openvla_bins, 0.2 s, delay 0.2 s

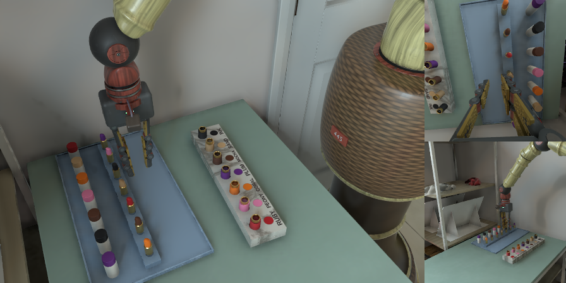R -159 41 849, 1 74 67, -93 25 -26, 28. Base. Camera 1480, 0 -74 -67

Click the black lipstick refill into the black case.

115 125 135 128 128 128 55 128 128 128
